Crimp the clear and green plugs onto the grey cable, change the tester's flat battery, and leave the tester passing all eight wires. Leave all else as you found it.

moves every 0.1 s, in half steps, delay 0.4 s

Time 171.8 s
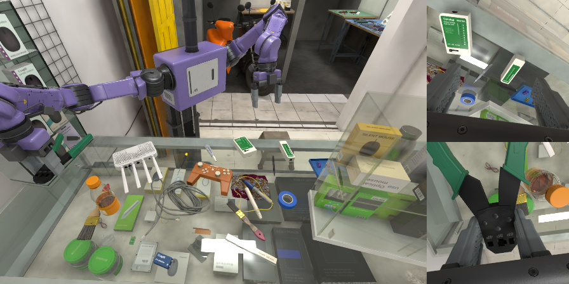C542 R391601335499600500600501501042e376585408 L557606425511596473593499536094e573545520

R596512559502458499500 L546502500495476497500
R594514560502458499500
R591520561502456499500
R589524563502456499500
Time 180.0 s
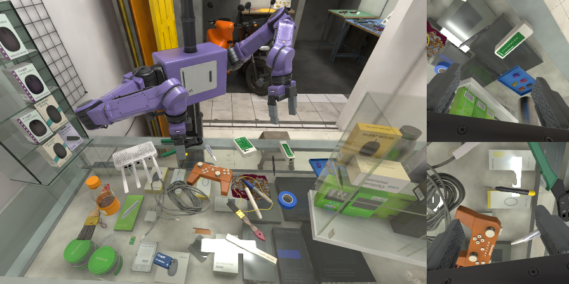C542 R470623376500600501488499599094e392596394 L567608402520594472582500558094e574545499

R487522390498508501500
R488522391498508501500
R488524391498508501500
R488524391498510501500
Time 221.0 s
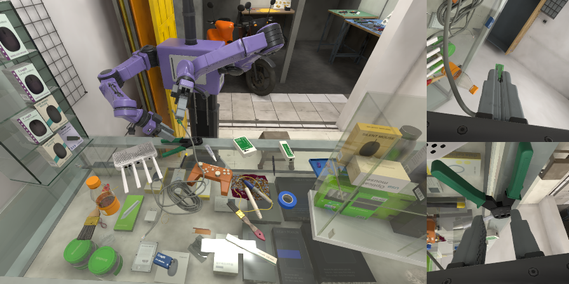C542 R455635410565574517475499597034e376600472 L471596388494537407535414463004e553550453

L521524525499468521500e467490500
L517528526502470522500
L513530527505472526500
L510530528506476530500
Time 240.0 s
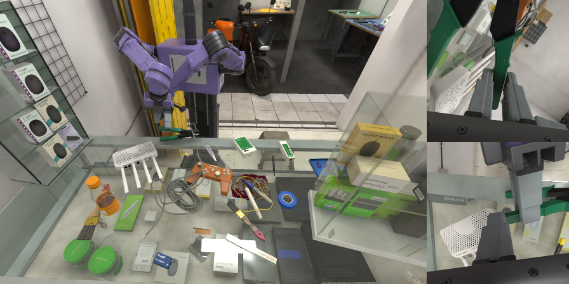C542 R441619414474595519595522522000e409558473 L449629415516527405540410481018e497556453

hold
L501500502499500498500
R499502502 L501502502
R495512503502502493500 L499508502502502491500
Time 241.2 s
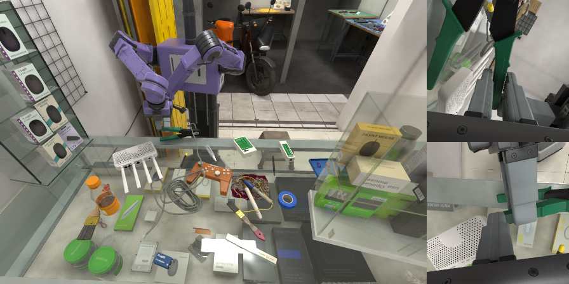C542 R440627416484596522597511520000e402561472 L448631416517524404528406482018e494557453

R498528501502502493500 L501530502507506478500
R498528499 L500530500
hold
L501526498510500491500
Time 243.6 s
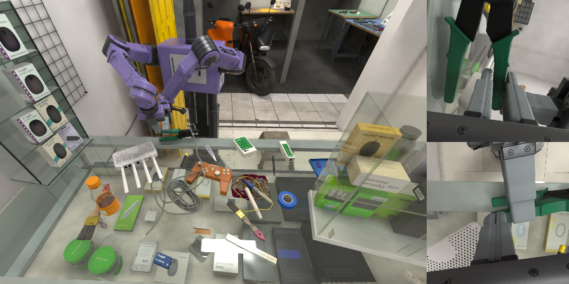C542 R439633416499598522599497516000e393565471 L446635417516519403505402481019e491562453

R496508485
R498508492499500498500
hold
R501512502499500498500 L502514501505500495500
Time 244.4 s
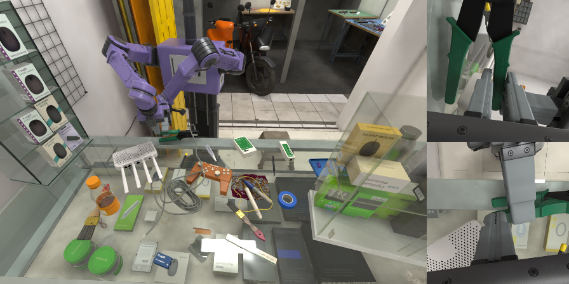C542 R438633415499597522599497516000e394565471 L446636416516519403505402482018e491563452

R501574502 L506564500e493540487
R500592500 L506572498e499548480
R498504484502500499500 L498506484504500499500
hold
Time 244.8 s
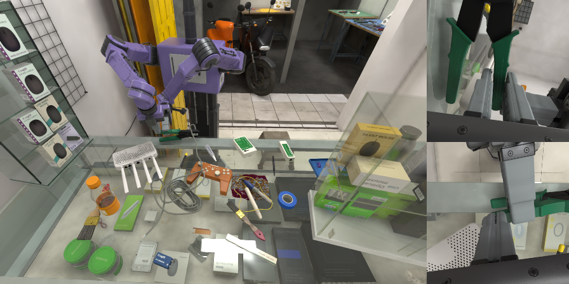C542 R438633416502597522599495515000e392565472 L446636417516518403502402482019e491564452

hold
hold
L500506500501500496500
R501508502502500499500 L503512503503500497500
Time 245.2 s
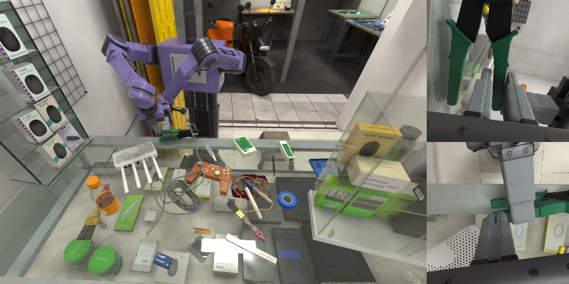C542 R438633416502597522599495515000e392565472 L446636416516518403502402482019e491563452

R502514508504500499500 L506522507510498497500
R503522510506500498500 L509530510515498494500e505514488
R501526510 L506534509515500486500e503520487
R500544506 L505546505516500481500e500528485
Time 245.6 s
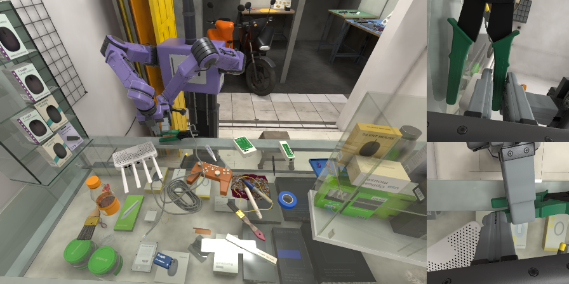C542 R438633415502597522599494515000e392565472 L446636416516518403503402482018e491563452

R499570502 L504562501e496540485
R497506490502500499500 L497504490502500499500
R496502486 L496508485504500499500
hold
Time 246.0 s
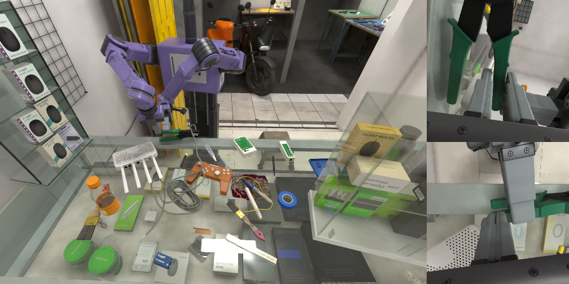C542 R439633417503597523599494515000e392564472 L447636417516518403501402482019e491564451

hold
hold
R502510506502500499500 L505518503507498494500
R502516508504498499500 L508526506511498495500
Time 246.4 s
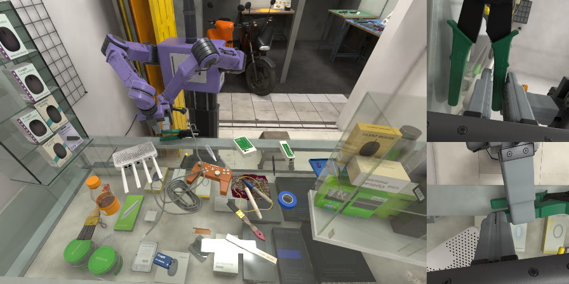C542 R439634417502597523599494515000e392565472 L447636417516519403502402481019e491564452

R502522508 L510534506513498488500e503520487
R501532504 L509542502516500481500
R499558502 L506556500
R498504492502500499500 L498504492502500499500e500500500
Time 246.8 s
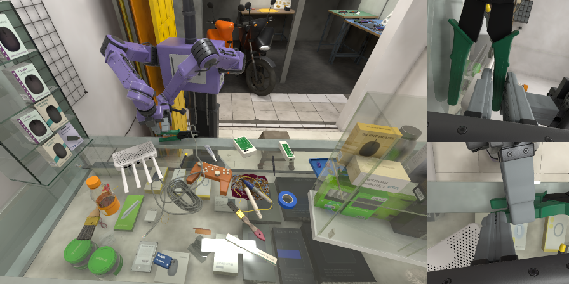C542 R438634416503597524599493515000e392564472 L446636417516519403503402481018e491563452

R497504490 L497504488504500499500
R498502484
hold
hold
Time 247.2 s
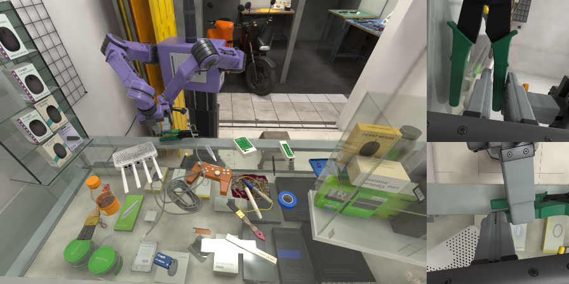C542 R438634417503597523599493515000e392564471 L447637417516518403499402482020e491565451

hold
R501510504499500498500 L503516503504498499500
R503518505 L507526504508498500500
R503524503501500498500 L507532504511500493500
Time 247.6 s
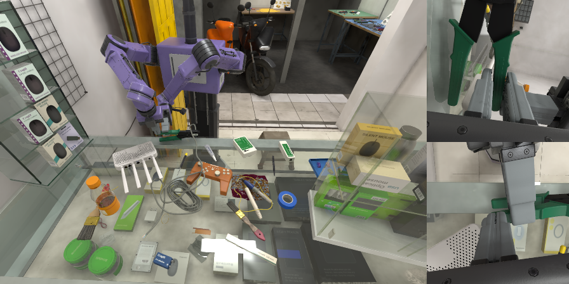C542 R438634415503597525599493515000e393564472 L446636416516520403500402480018e492564451

R501532502 L505538503512502484500
R499556502 L504552501e493534489
R500580500 L504566501515500486500e499550480
R499504488502500499500 L497502488502500501500e502500499
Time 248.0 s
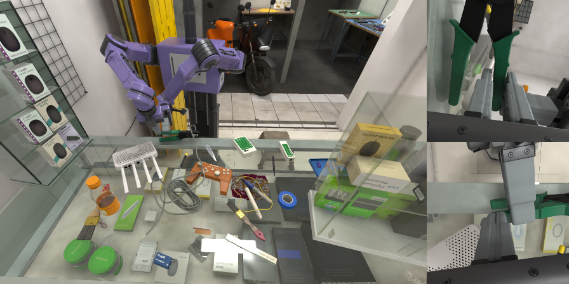C542 R438634416504597523599493515000e392564472 L446637416516519403502402481018e491564451

L496508485504500499500
R498504486502500499500
hold
hold
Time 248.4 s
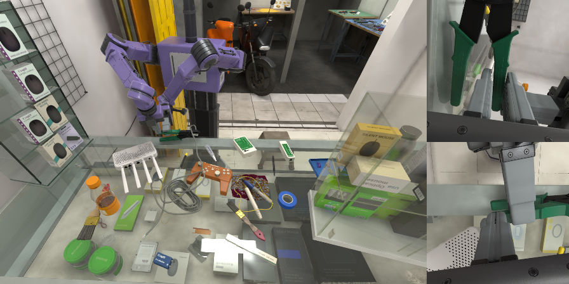C542 R438634417504597522599492515000e392564472 L447637417516518403499402482019e490565451

R499510498503500497500 L502518499509500496500
R499518504505500497500 L505526503513498494500
R499524504 L505534505516500490500e505520486
R499534504 L505540503516500483500e504526484
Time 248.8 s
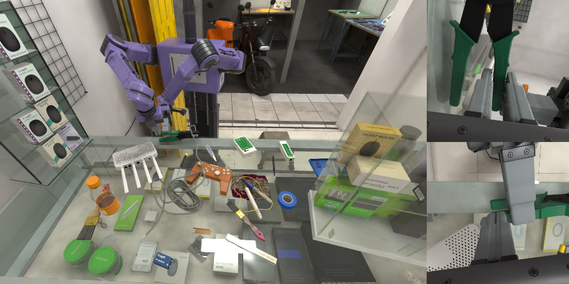C542 R438634415504597523599492515000e392564472 L446637416516519403501402481018e491564452

R499558502 L505556503516500481500e498538484
R501584502 L504570501e497550482
R497506488502500499500 L497506488504500499500
hold
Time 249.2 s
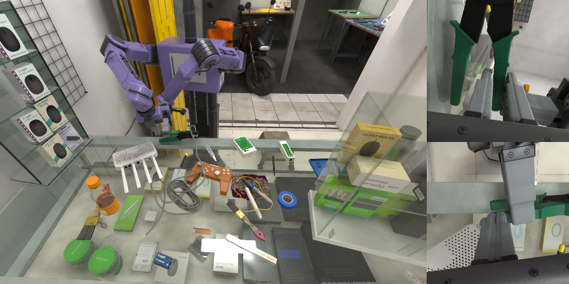C542 R438634416506597524598491515000e392564471 L446637416516519403500402481019e491564451

hold
L496506486508500500500
L497506488
L496506491501500498500e498502501
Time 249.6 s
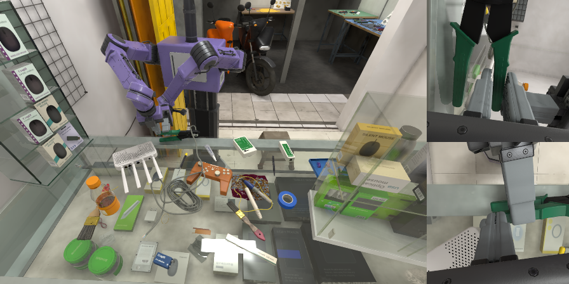C542 R438635417505597524598491515000e392564471 L446637417516516403497401483019e490566451

Le494508500
hold
R501510502 L501510502503500497500
R502516508502500499500 L506518509510498499500
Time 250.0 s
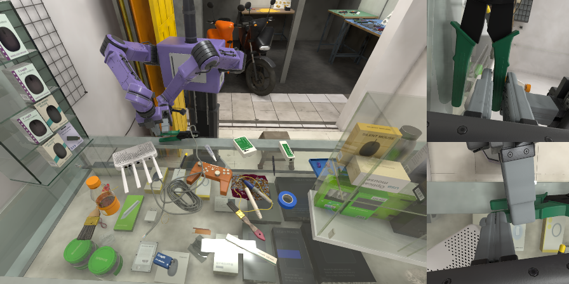C542 R438635415506597524598490515000e392564472 L446637415516519403498402480018e491565450

R503522512503500497500 L507526513512498499500
R501526512 L507530513513498494500
R500528506 L506532507510500491500
hold
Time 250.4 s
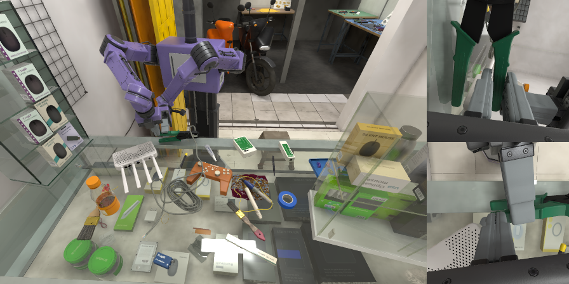C542 R438635415506597524598490515000e392564472 L446637416516518403499402481018e491565450

R499522496503500503500 L503526497512498497500
R500508494502498508500 L505514497511496510500
R500492494502496514500 L505504495509494520500
R502478493500496516500 L507492494505490528500e515488496
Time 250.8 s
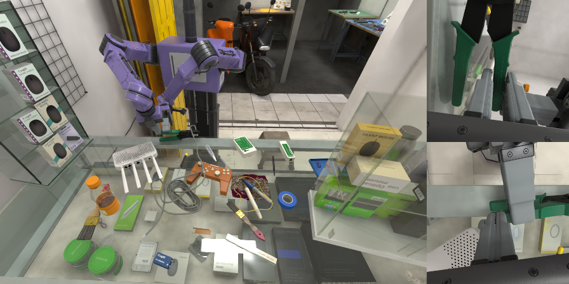C542 R438635417508597524598489515000e391564472 L446637417516518403498402482018e490565451

R504466493497496521500 L507484496500490531500e514484498
R507466494497494521500 L509484496499492529500e512486499
R505474495497494519500 L508490498499494521500e510488499
R503484495 L506500498503496512500
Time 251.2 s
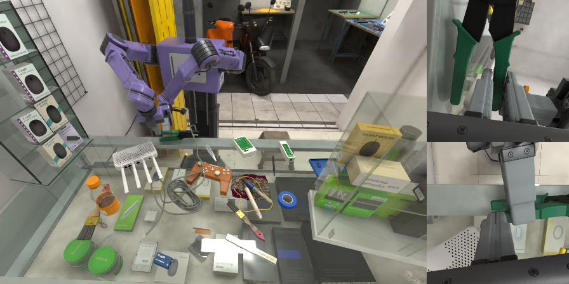C542 R439633416501597525599495516000e394562472 L447636417517521404507402480018e492563451

hold
L504510499504498501500
hold
hold
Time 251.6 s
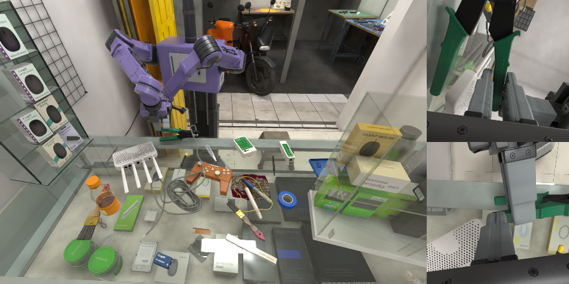C542 R440628416490597523598506519000e400559472 L447632416517521404521404483018e494561451

hold
hold
R501504496
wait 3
R505476497499498511500e524500506 L507504496504496514500e516504498
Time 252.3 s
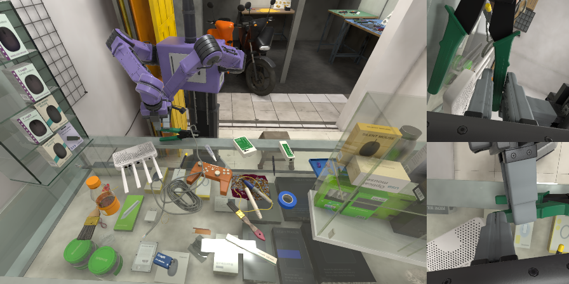C542 R440628415489597522598507519000e401559472 L448632416517522404523404482018e494560451

R509452494497496519500 L513498493505492528500e530498494
R504438493496494524500 L515498486513492532500e549498483
R491442490495494522500 L513502480524494527500e560502470
R463462487494496518500 L510510475534496518500e572514460
R440476483493498514500 L506516469540498512500
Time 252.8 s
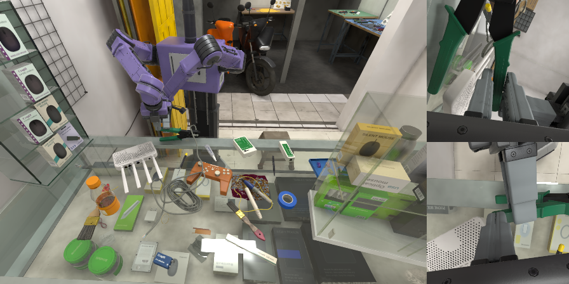C542 R440627415487597522598508519000e402559472 L448632416517522404524404482018e495560451

R425488481495498512500 L504522470544498509500
R423490481494498510500 L504524470546500509500
R423492481494498510500 L505528472544500509500
R423490481492498510500e461494508 L507530473544500509500e559542474
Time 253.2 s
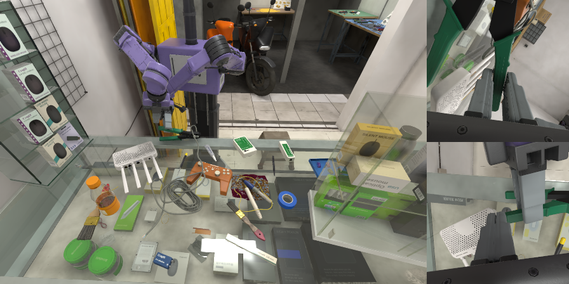C542 R439617414474595518595522522000e408556474 L450630413516535408540412474018e505560447

R423490481494498510500 L506532476544500509500
R427490482494498508500 L506532476544500509500
R449496489495498505500 L504532476541500508500
L504532476541500508500
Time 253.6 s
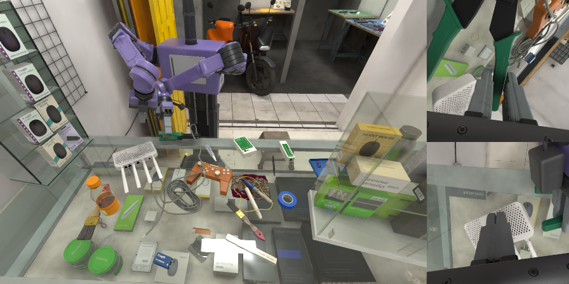C542 R425614411467593514593529522000e403554476 L451633408515559421544424452018e518564441

R494500500 L503532479541500508500e524544488
L505532480539500508500
L504534482539500508500
L504534484539500508500
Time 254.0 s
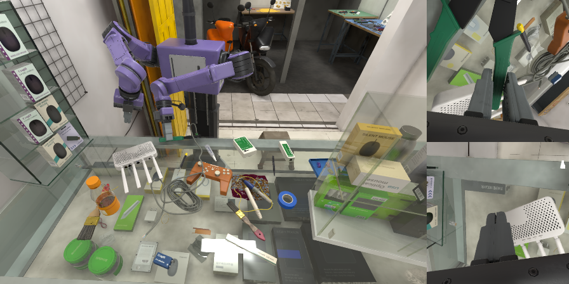C542 R412613408463592510591534522000e397553477 L452637404511580441548443433018e526570438

L501534487541500508500
L501534489539500508500
L501536489539500508500
L502536493537500509500e490546494
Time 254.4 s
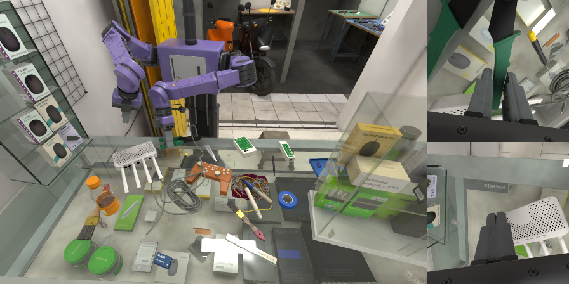C542 R412613408462592510591535522000e396553478 L452642401508593464550465421018e529577436

L501526496524500506500e495534497
hold
L499512498502500501500
hold
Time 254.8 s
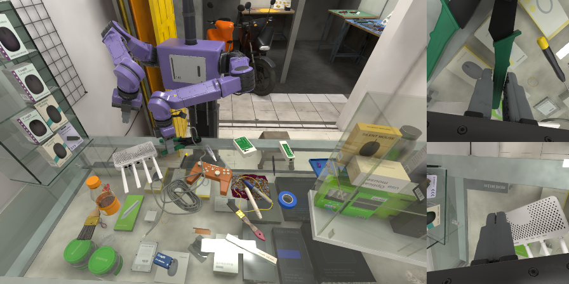C542 R412613408462592510591535522000e396553478 L452648399503599490551490415018e528583435

hold
hold
hold
hold
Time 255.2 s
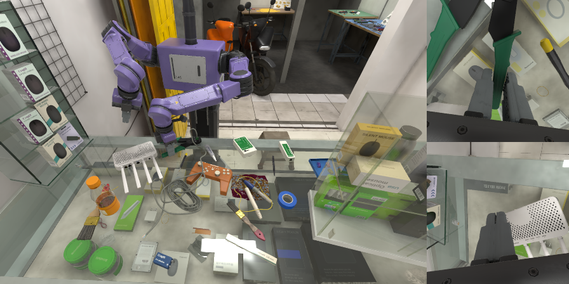C542 R412613408462592510591535522000e396553478 L452650399501600501551500414018e527587435

hold
hold
L501514498501500502520
hold
R499500496
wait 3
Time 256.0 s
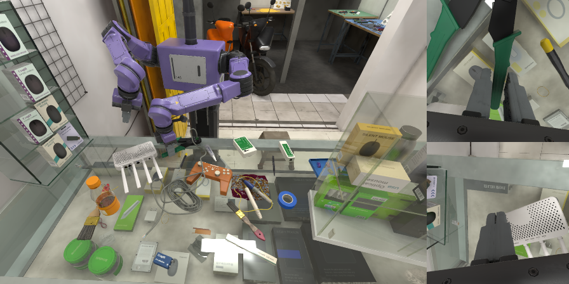C542 R412613408462592510591535522000e396553478 L452651399501600501551501414036e527587435

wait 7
L499500496500500500491
L501466496
L499426498
R498500501 L500394500e500448506
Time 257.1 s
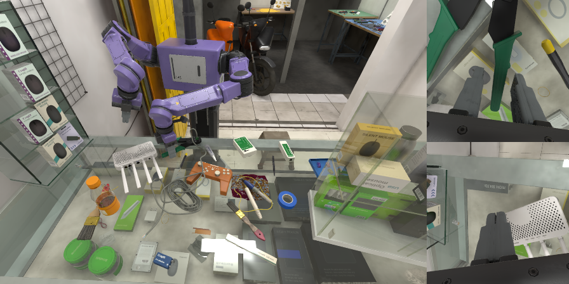C542 R412612408462592510591535522000e396553478 L452651399500600501551501414038e528588435

R503500503501496498500 L499386504e498448509
R518506506509482485500 L502402506500498500500e498456509
R538512504517464469500 L503422505498494501500e502462508
R555520504520450458500 L507446511496488501500
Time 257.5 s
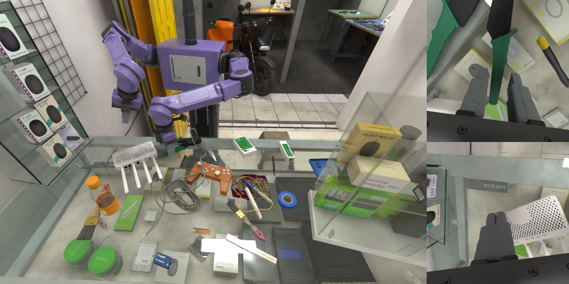C542 R412613407462592510591535522000e397553477 L453646398500600501551501414029e528584435

R564522506518444452534 L511458518494482502500
R573524510516440450500 L515468527492472502500
R582526512511440449500e469546485 L522476536488466503500
R588530512507440448500e471554483 L525486539487462506500
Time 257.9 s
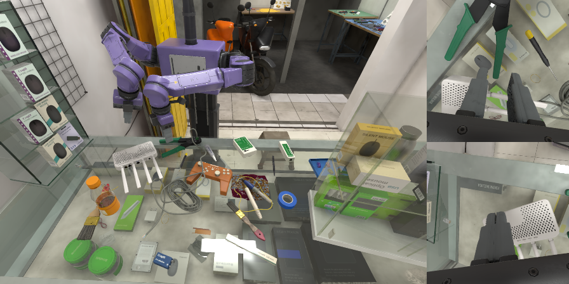C542 R414614408468594511591527532000e395554477 L453628399500600500552500415029e528576436

R591532509503440448500 L525494541487460506500
R593534509498440447500 L525498539489460505500
R596536512494440446500 L522498538489460505500e538478517
R597540514488442447500 L520496538489462505500e531478517
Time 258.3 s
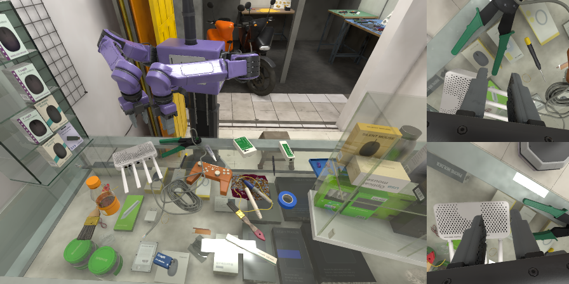C542 R427618409493599514576496565034e389561475 L455621403499600495565497424029e534570438

R597542514482444449500 L520494536489462505500e527478516
R592544513476446448500 L522494536489462505500e522472519
R583542509474448447500 L524500537488462503500e520474520
R574544507471450446500 L520500538489462505500
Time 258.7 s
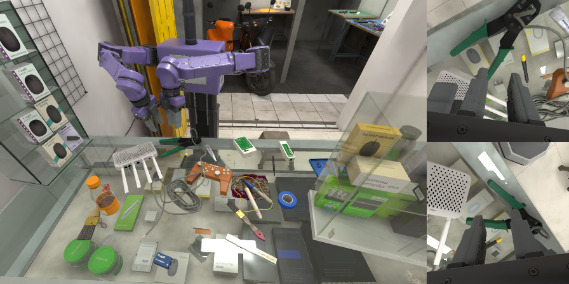C542 R443623411521596517542475587034e385571472 L460621410497599486581494442029e543565441

R568548507470454448500 L517492541489462507500
R555552506473466462500 L517494541489464507500
R536550505481478474500 L525498539489464505500
R521536503 L527500538487462506500e510472522
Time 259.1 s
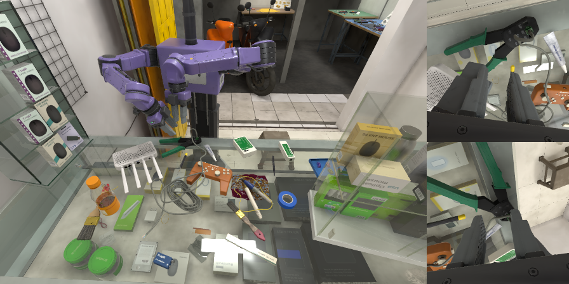C542 R459630413546587518501479598035e382584470 L465621417499597477593492463027e548561445

L527500540487460506500e508470523
R502504499e501510502 L528504542487460506500e504468524
L527510540487460506500e498468523
L524518537489466505500
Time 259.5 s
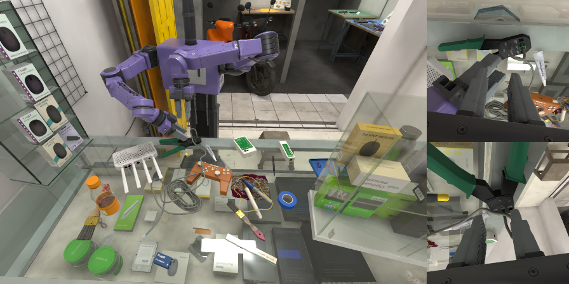C542 R469640414564575518473499596034e382599469 L469620425503595469599494490029e551554450

L518524530492472502500
L513532519494480502500
L509542510496486501500
L505556503e485516481
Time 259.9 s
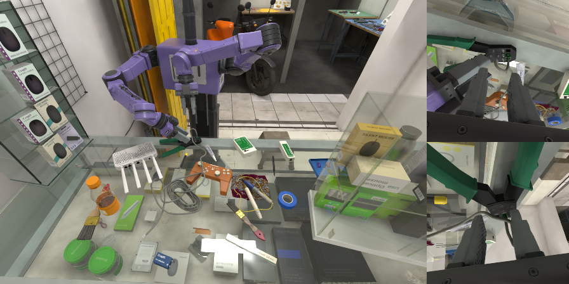C542 R470641414564574518473500596034e382600470 L474621432508592462599498515029e551549454

L504564493e487528473
L508562475e497536472
L513550455e508536477
L516538444e518536481
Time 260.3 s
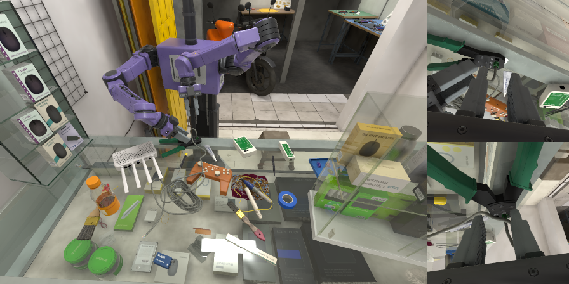C542 R470641414564575518473500596034e382600470 L476626435511591460596500526029e549547455

L516528442e519532485
L512518460
hold
L501500496
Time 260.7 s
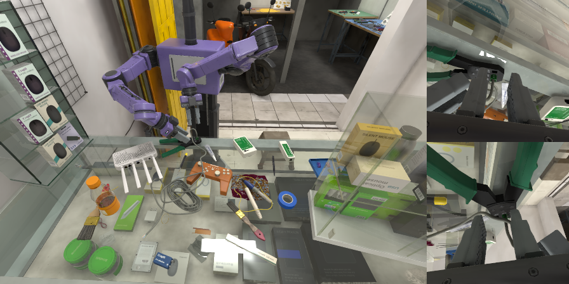C542 R470641414564575518473500596034e382600470 L478637431512591460596500527029e548552450

hold
hold
hold
hold
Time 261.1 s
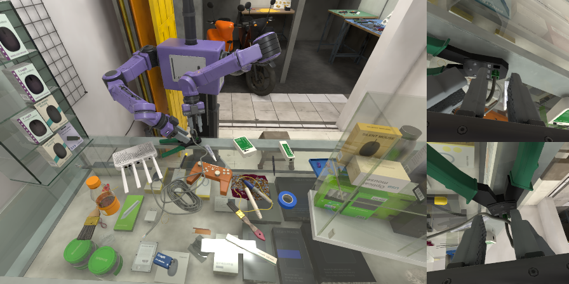C542 R470641414564575518473500596034e382600470 L480641424511591460596500527029e550557448

R501500502
R501498504
hold
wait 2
R501506502 L500508494
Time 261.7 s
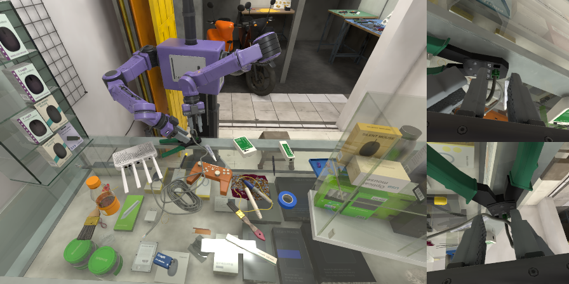C542 R470641414564575518473500596034e382600470 L480641423511591460596500527029e550557448

R501514504 L501514489500498500500
R502520506500498500500 L502520485
R502520506 L502520483
R502520506 L501520481500498500500
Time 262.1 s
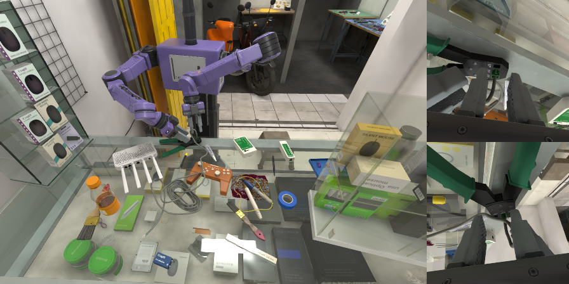C542 R470641414564575518473500596034e382600470 L480641424511591460596500527028e550557448

R501520504 L502518483
R499520502 L504512484
R498522501 L504508484
hold
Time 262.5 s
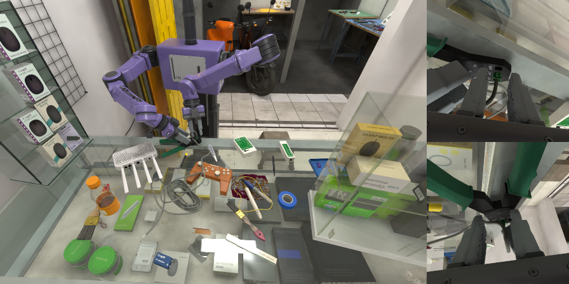C542 R470644415564575518472500596034e382601470 L480644421512591460596500528029e550558447

R500524500
hold
hold
L500504494500500500472
